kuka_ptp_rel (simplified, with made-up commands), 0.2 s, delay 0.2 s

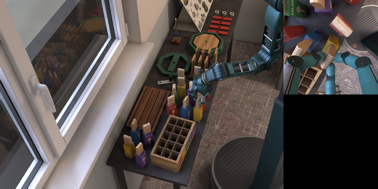R joints -74 -9 113 -34 -75 -130, 232 273 155, 8 4 -100, -91 -40 -9, 16, tips 0 -20 153, 13 7 150, -12 7 151. Torso joints 833. Base. Camera -586 1179 1527, 56 -39 -73, -64 -76 -9

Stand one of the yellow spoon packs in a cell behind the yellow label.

PTP_REL {A1 -1.59, A2 4.58, A3 6.10, A4 -0.35, A5 -9.52, A6 -4.90}
GRIP(1.2)
SET_index({index_x 0.9, index_y -1.1, index_z 0.4})
